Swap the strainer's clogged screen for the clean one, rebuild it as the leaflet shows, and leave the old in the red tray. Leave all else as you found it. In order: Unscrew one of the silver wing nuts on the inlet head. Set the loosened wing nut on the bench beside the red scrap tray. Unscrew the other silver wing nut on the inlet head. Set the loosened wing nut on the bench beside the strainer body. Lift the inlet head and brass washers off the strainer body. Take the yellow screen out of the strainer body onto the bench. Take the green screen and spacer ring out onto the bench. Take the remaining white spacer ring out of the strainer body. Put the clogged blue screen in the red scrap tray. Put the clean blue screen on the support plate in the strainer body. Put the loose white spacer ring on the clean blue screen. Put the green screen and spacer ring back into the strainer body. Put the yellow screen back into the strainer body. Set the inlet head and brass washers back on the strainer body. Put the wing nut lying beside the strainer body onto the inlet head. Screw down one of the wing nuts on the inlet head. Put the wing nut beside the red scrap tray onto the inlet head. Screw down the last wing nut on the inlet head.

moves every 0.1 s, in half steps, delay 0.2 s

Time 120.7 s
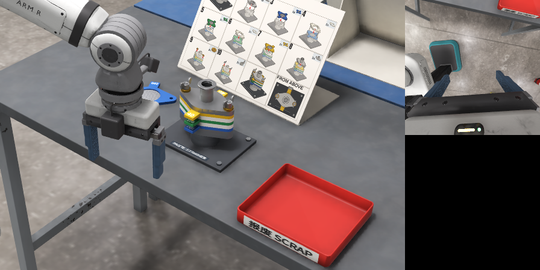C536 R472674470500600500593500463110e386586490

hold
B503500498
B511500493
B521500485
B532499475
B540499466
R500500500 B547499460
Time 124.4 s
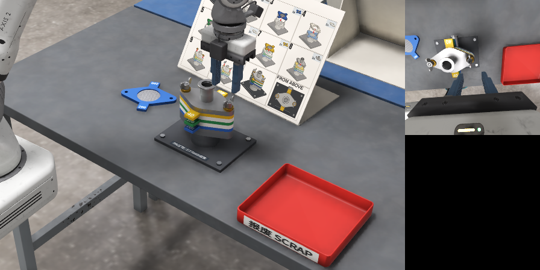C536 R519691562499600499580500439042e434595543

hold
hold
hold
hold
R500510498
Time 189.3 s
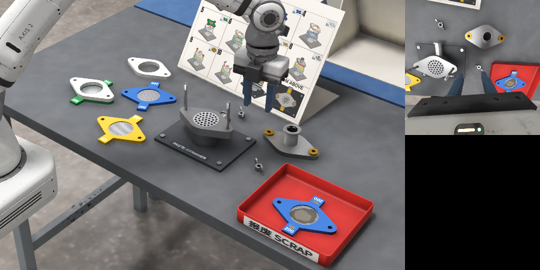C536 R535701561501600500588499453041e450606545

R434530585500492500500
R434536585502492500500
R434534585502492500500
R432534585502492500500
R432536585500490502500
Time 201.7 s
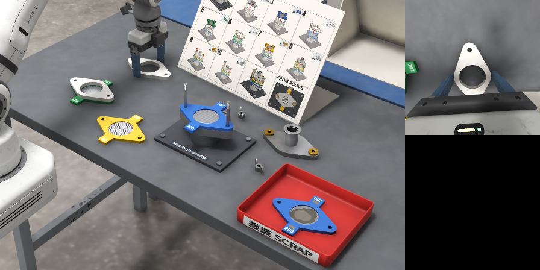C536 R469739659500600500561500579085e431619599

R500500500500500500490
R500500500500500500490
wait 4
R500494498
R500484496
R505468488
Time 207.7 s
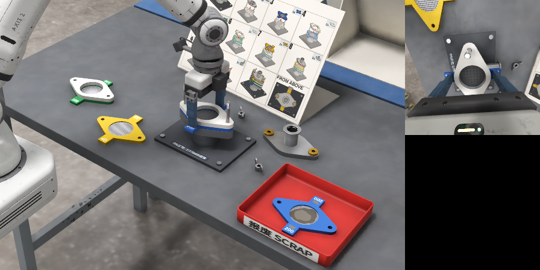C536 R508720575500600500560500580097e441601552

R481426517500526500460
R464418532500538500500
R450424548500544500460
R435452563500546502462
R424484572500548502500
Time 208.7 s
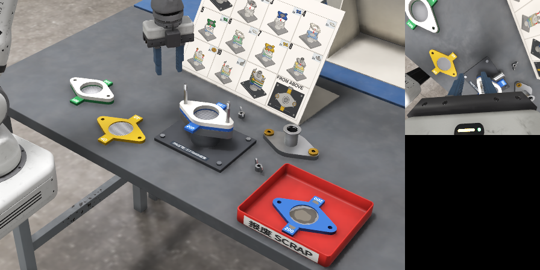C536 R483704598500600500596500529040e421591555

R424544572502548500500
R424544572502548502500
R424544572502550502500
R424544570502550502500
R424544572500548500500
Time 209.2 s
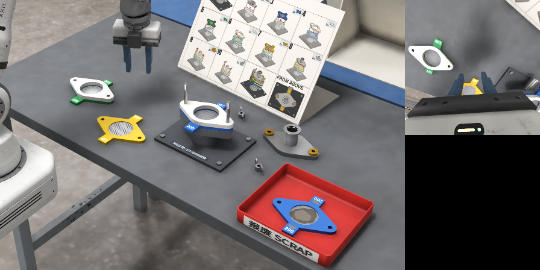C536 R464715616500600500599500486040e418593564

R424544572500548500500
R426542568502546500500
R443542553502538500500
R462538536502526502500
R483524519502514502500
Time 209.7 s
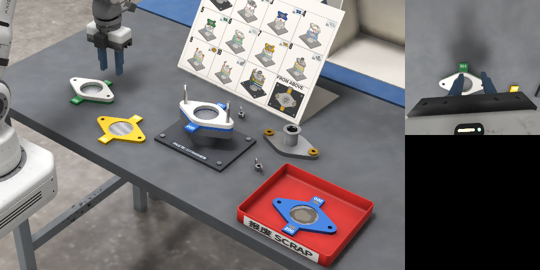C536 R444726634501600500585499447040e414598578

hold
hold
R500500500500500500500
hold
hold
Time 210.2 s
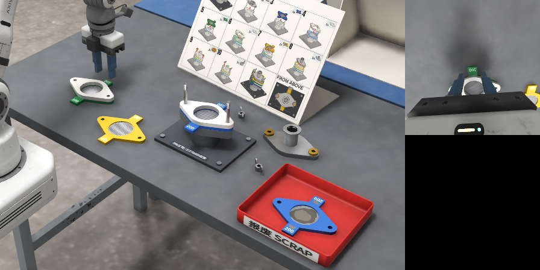C536 R441730637500600500579500439040e414600584

R500514498
R500528498
R500538500
R500534502
R498524500
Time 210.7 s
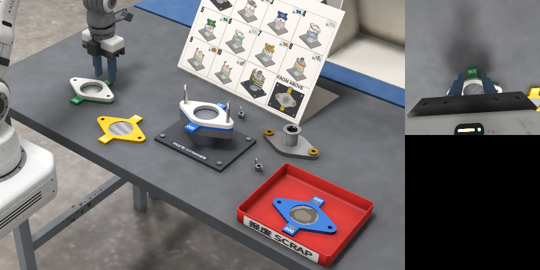C536 R441734637500600500579500439040e415602585

R500514500
hold
hold
R500500500500500500460
hold
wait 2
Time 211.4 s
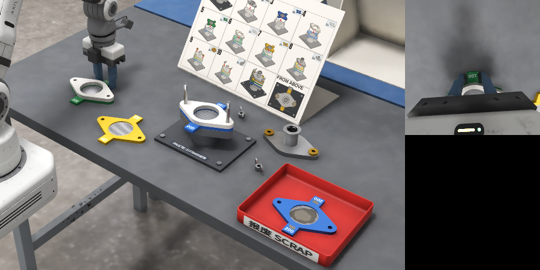C536 R441739637500600500579500439040e417605589

hold
hold
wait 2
R500494500
R502486498
R510468493
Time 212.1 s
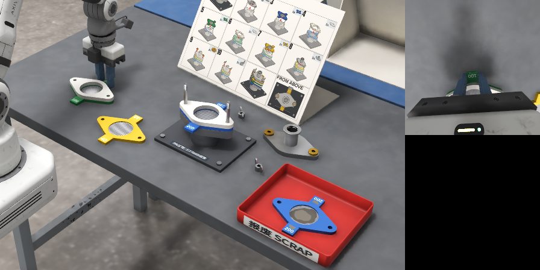C536 R441739637500600500579500439025e417605589

R521452483
R546438468
R564436453
R577436446
R577438446
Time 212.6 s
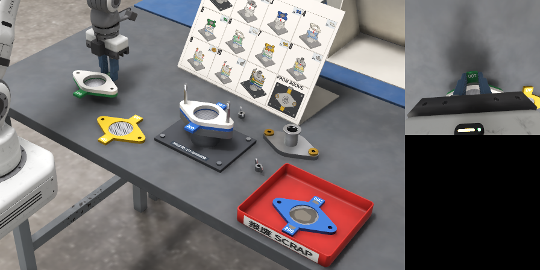C536 R445730634500600500579500439025e416600582

R577436446
R577436446
R577436446
R577438446
R579438446
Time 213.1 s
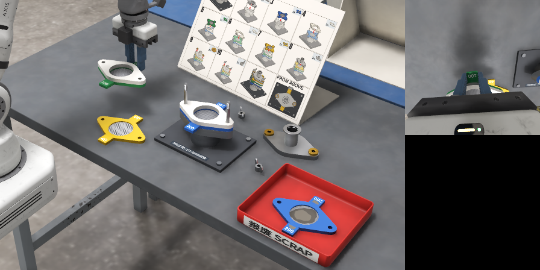C536 R467712619500600501579501439025e419594565

R579440446
R583458442
R587478438
R591494437
R591500437498498500500
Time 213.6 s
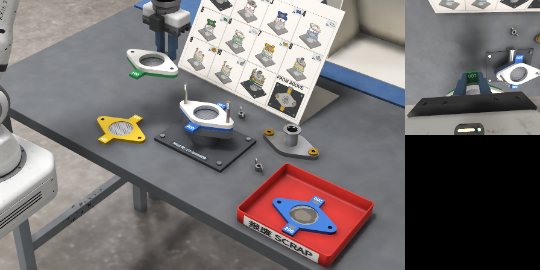C536 R486699607500600501579500439025e422593559

R591504437
R587506438
R573512450
R552514465
R525510481
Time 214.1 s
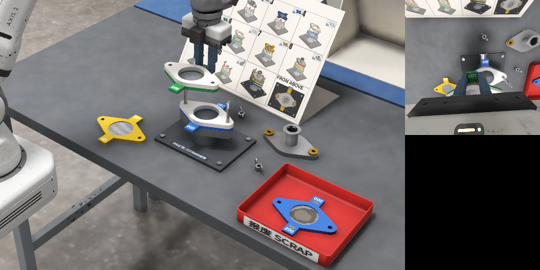C536 R509699591500600500580500440025e435598556

R508502492
hold
hold
R498502502
R498506502
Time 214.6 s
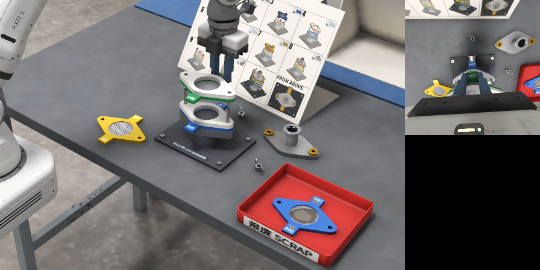C536 R516701586500600500580500440025e440600555

R498510500
R500510500
R500508500
R500506500
hold
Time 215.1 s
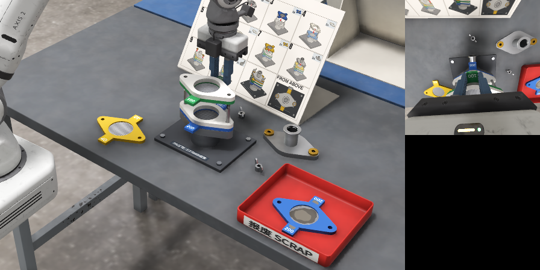C536 R516703586500600500580500440025e440601555

hold
hold
R498510500
R498522500
R500536500
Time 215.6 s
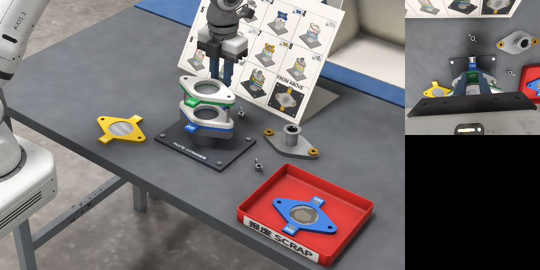C536 R516705586500600500580500440025e441601555

R500542500
R498544500
R500538500
R500524500
R500514500
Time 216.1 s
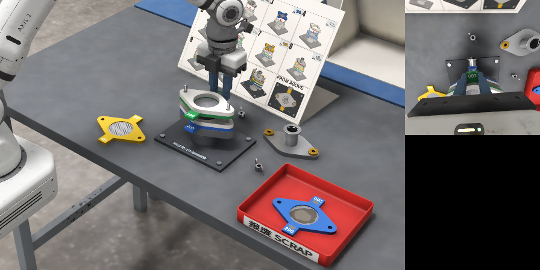C536 R516714586500600500580500440025e444604557

hold
R500500500500500500514
R500500500500500500513
hold
hold
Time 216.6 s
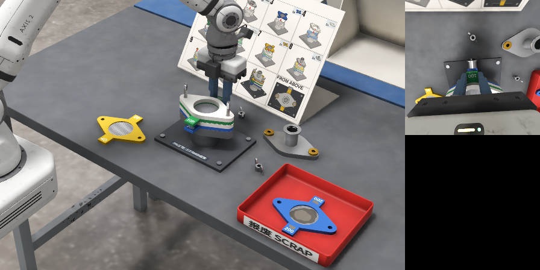C536 R516717586500600500580500440035e446605557

hold
hold
R500480500
R496458500
R476442505500500500503
R451440510
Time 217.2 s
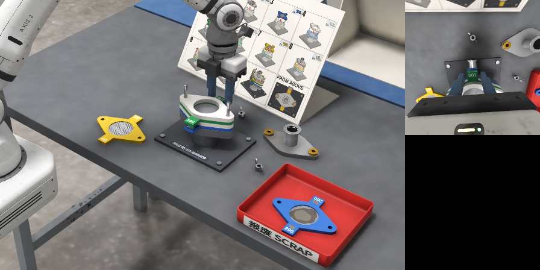C536 R516715586500600500580500440038e446605557

R425442514
R407450517
R395466519
R393486521
R401524519500502500500
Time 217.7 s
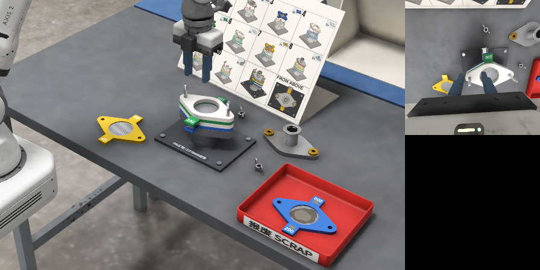C536 R500701589500600500580500440041e431595554

R413558516
R425582514
R433590513
R433594513
R437590513
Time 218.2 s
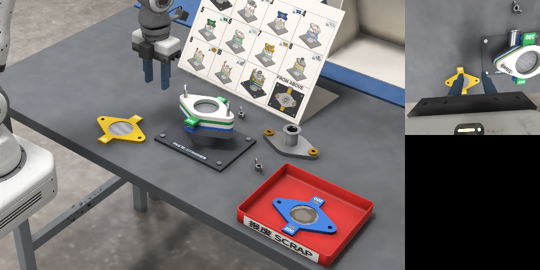C536 R477712593501600500579499439041e419591554

R451578510
R470562504
R486534501
R494512500
hold
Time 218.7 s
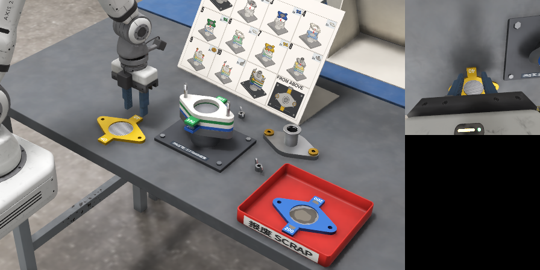C536 R464732595500600499579499439041e425595563

R500500500
R502502500
R500518500
R498534500
R500532500
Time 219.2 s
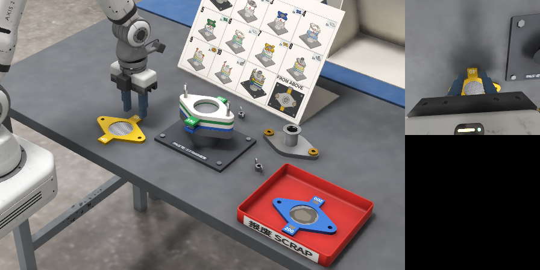C536 R464733595500600500579500439041e426596564

R500518500
hold
hold
R500500500500500500460
hold
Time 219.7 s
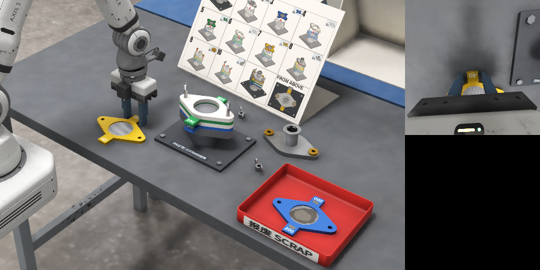C536 R464739595500600500579500439041e429598567

hold
hold
hold
hold
hold
hold
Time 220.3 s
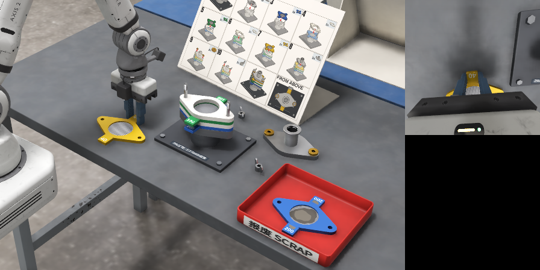C536 R464739595500600500579500439025e429598567

R500494500
R502484500
R508462498
R520440495
R540420492
R557410489
R565404487
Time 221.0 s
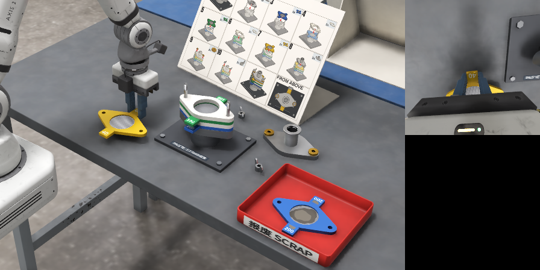C536 R466732595500600500579500439025e426595563

R567402485
R567402485
R571410486
R585436484
R601468481
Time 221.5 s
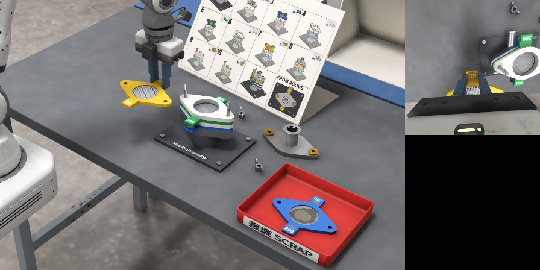C536 R482707592500600500579500439025e420591554

R613492480
R613502480500500500500
R591512483
R565520487
R532516494
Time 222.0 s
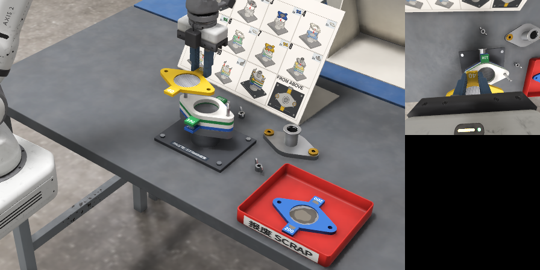C536 R507699587499600500579500439025e433596554

hold
hold
R498498500
R500500500
R500504500
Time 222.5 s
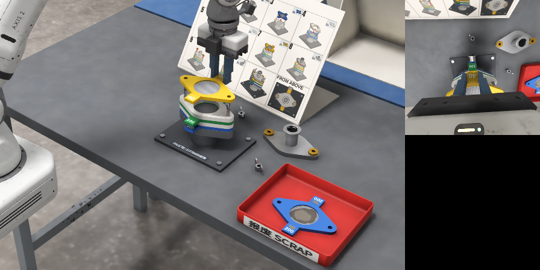C536 R516702586500600500579500439025e440600555

R500506500
R500508500
R500508500
R500510498
R500508500
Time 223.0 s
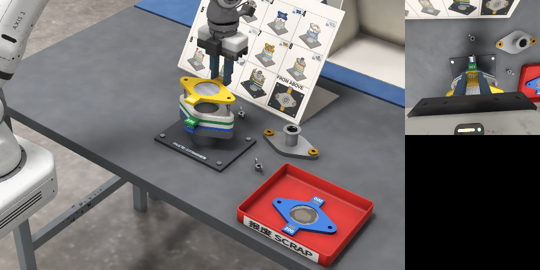C536 R516703586500600500579500439025e440601555

R500506500
hold
hold
hold
R498510500
R498522500
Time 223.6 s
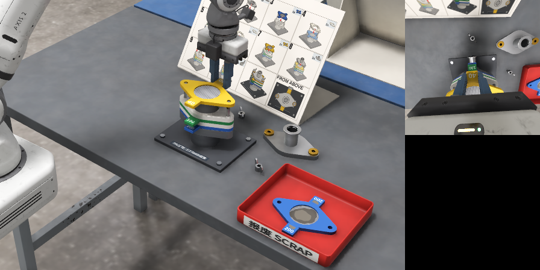C536 R516705586500600500579500439025e441601555

R500534500
R502534500
R500528500
R500516500
hold
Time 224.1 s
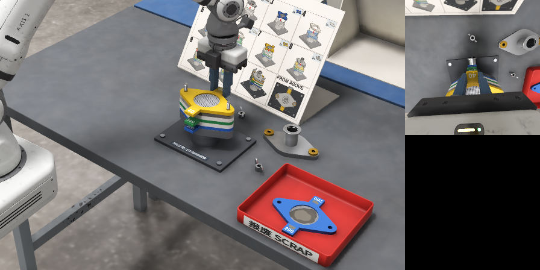C536 R516712586500600500579500439025e443603556

R500502500500500500514
R500500500500500500513
hold
hold
hold
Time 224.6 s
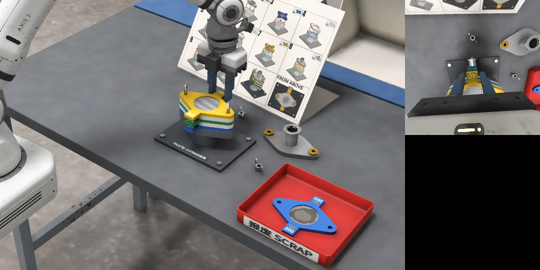C536 R516713586500600500579500439039e444603557

hold
R500490500
R502480498500496500540
R522470491500476500540
R547468482500452500540
R571480476500434500540
R582494470500424500540
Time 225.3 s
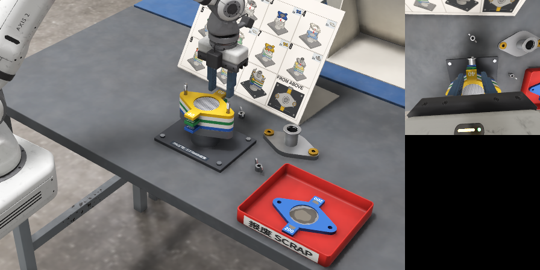C536 R518709585500600500583500445045e444603556

R586508470500418500535
R586516470500416500500
R582530472500418498500
R578540472500418498500
R573548474500418498500
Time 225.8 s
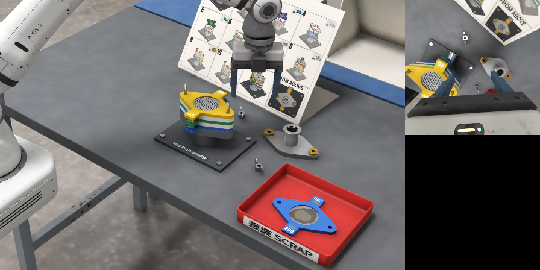C536 R538708578499600500600501508090e457613554

R569552475500420500500
R555554481500432498500
R539550486500446498500
R520528493500470498500
R508510498
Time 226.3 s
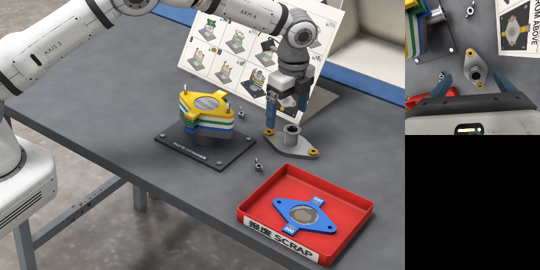C536 R556721572499600500571501570098e471630553

hold
R498500500500500500500
hold
hold
R500516500
R500532500
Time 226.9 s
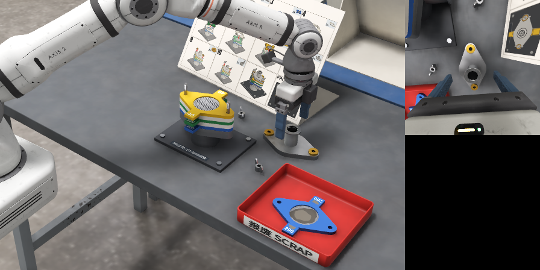C536 R559724571500600500561500579098e474634553

R502544500
R502542500
R502542498500498500500
R500540498
R500530500
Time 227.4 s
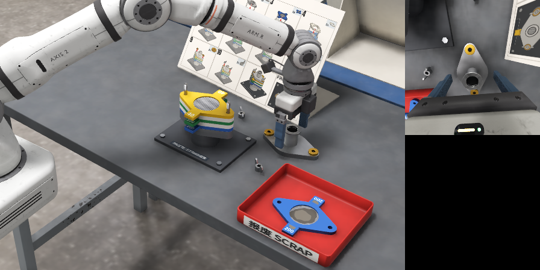C536 R559732571500600500561500579098e476637553

R500514500
R500504500
hold
R500500500500500500460
R500500500500500500460
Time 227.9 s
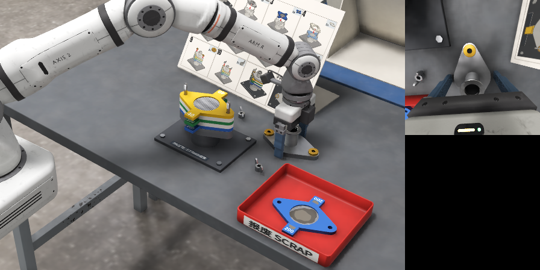C536 R559738571500600500560500580098e477640553

R500500500500500500460
R500500500500500500460
R500500500500500500460
R500500500500500498490
R500500500500500498490
